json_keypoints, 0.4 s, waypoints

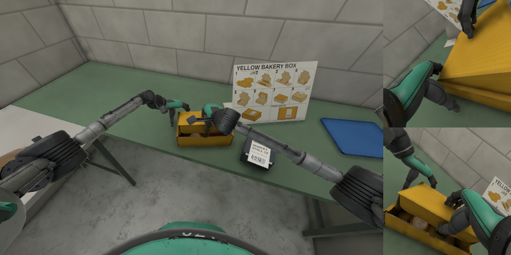R 530 -23 119, 24 14 -96, 96 12 26, 57, tips 15 6 124, 21 77 125, 4 79 125, -12 78 122, -28 75 109. L 610 100 51, -1 -22 -98, -69 71 -15, 96, tips 15 12 123, 21 -101 125, 4 -106 126, -12 -107 121, -28 -103 103. Base. Head 4 46. Camera 104 6 569, 65 5 -76, 7 -100 0
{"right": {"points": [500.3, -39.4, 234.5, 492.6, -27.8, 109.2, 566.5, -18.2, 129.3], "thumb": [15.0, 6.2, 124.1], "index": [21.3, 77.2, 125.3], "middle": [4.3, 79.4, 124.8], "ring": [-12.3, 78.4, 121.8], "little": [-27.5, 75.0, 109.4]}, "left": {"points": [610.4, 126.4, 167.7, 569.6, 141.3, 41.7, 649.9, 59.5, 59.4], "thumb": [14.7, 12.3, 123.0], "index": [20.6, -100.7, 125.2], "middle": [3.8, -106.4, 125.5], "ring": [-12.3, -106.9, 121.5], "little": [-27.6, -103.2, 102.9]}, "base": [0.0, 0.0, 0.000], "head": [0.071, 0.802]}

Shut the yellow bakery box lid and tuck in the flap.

{"right": {"points": [487.9, -40.2, 217.2, 498.6, -26.8, 94.5, 556.5, -19.5, 116.1], "thumb": [14.5, 14.3, 124.3], "index": [21.2, 76.8, 125.2], "middle": [4.1, 78.5, 125.0], "ring": [-12.4, 78.2, 121.8], "little": [-27.6, 75.7, 109.4]}, "left": {"points": [610.1, 126.2, 167.4, 569.8, 141.0, 41.5, 649.3, 59.6, 59.1], "thumb": [14.8, 11.5, 123.1], "index": [21.6, -94.7, 127.2], "middle": [3.8, -106.6, 124.8], "ring": [-12.2, -107.0, 121.5], "little": [-27.9, -104.8, 102.4]}, "base": [0.1, -0.4, 0.000], "head": [0.069, 0.802]}
